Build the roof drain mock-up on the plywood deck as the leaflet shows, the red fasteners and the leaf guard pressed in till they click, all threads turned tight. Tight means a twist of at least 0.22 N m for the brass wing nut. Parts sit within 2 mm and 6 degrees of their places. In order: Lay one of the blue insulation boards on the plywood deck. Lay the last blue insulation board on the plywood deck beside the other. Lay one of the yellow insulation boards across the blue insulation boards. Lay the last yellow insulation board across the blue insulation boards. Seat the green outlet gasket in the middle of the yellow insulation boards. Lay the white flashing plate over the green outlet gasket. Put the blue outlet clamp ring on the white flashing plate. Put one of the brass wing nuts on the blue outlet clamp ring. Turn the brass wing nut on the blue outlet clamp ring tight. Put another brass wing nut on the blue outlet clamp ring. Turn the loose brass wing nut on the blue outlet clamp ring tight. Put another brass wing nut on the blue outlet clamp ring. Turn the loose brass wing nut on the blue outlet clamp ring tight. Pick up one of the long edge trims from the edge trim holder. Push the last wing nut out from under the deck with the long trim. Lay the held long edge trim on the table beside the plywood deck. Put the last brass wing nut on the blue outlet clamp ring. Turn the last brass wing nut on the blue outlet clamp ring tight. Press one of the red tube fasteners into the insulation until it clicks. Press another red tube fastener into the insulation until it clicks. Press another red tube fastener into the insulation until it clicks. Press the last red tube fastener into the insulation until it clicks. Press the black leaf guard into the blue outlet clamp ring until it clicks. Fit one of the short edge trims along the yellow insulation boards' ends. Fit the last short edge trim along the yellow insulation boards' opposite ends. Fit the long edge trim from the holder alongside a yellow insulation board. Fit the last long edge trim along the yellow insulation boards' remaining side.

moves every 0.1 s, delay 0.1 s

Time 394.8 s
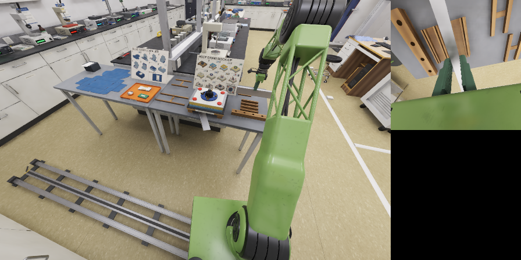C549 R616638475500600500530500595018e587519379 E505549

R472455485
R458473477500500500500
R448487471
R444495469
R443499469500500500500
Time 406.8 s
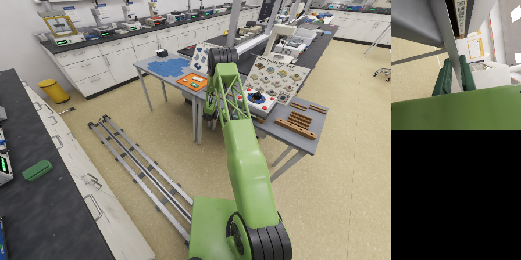C549 R585673425596500473500400501018e528562411 E505549

R471498467
R472497468
R475489471
R479478477
R488459487
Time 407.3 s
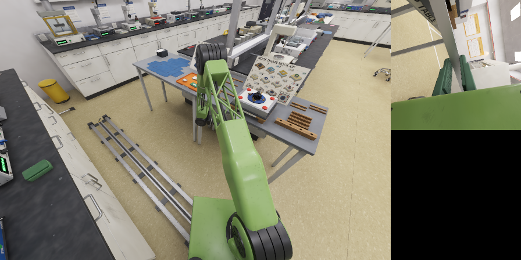C549 R571668410596500473500400501018e515555405 E505549

R497442496
R501433499501501500500
R500433500
R500434500
R501434500
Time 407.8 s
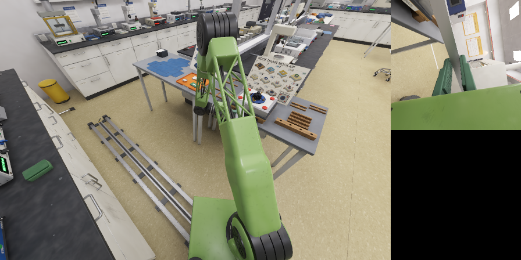C549 R570635409596501472501400500018e519526386 E505549

R506436500504500501500
R515443500509500503500
R533462500519502507500
R548483503528503511500
R554498509534506514500
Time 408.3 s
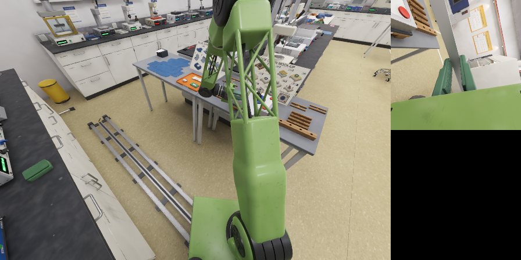C549 R583611409594518472511404473018e533502365 E505549

R550505518536509516500
R543508533535511516500
R535508545534514516500
R530507553533517517500
R528507557532519518500
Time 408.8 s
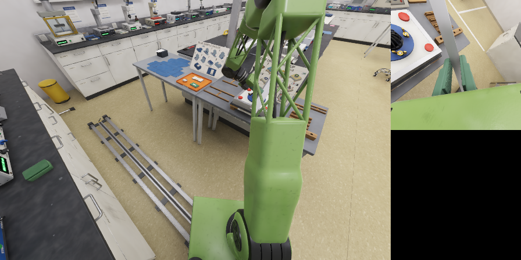C549 R606614427576561476518446418018e554496358 E505549

R526506558530521518500
R525506560528523518500
R525506560526525519500
R525505560523527520500
R524505560520529521500
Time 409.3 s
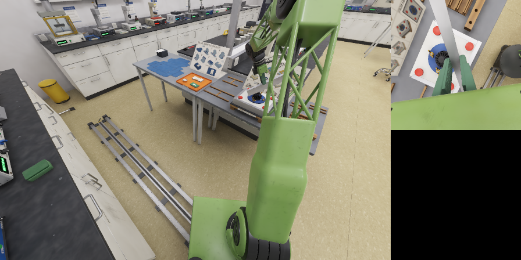C548 R620616458540591488485493401018e573504367 E505549

R524506560518530521500
R523510558515530521500
R521518554511528521500
R516535541507521516500
R509549525504512510500
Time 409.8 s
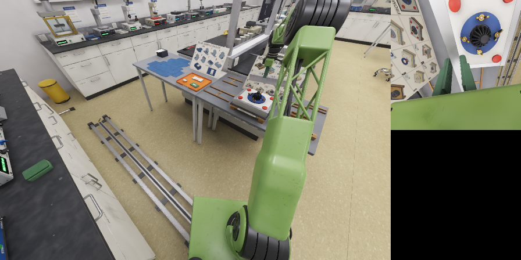C549 R631625486502600499438501421018e594526382 E505549

R502552512503506505500
R500549504
R499538500
R499526500
R499512500
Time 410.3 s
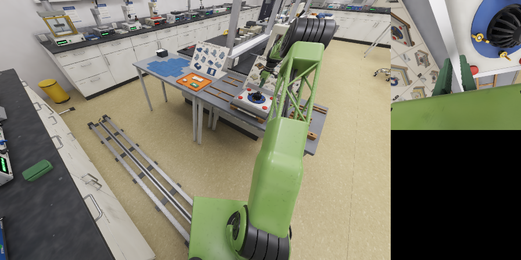C549 R633646489497600502434500425018e598536389 E505549

R499504500
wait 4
R500500500
hold
hold
hold
R500505499
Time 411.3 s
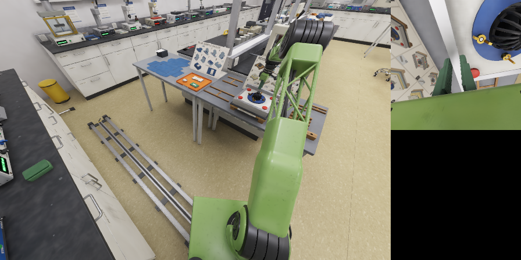C549 R632648489497600502434500425018e598536389 E505549

R500511499
R500512500499500500500
R500508500
R500506500
R501505499
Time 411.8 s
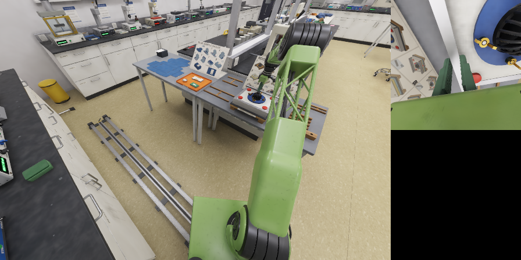C548 R632653489497600501434499425018e599539391 E505549

R502503498
R502501497
R501501499499500498500
R500501500498500497500
R499500501
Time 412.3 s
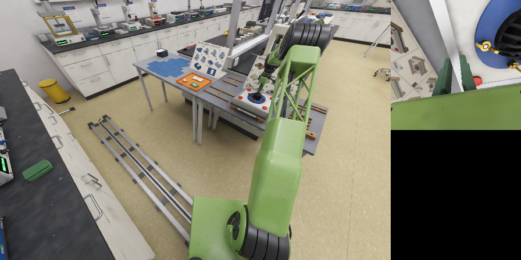C548 R633654488499600500434500425018e599539391 E505549

hold
hold
hold
R500500500500500500510
R500500500500500500504
R500498499
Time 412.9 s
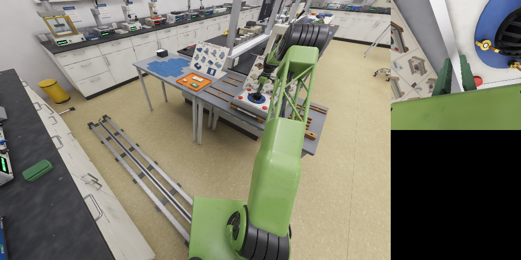C548 R633654489500600500434500425027e598539391 E505549

R500488499
R500474498500500500538
R498459494
R496450489
R495450486
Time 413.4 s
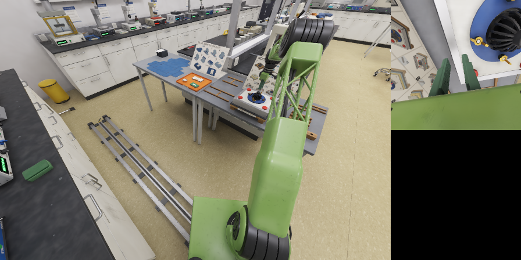C549 R632641487500600500434500425038e596530385 E505549

R496456487
R497467491
R498477494
R499489497
hold
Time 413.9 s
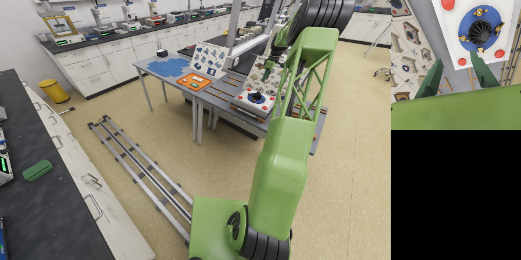C549 R630622481500600500434500425060e594521378 E505549

hold
hold
hold
hold
hold
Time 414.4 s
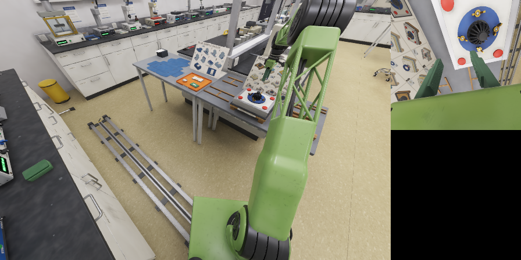C549 R630622481500600500434500425060e594521378 E505549

hold
hold
hold
hold
hold
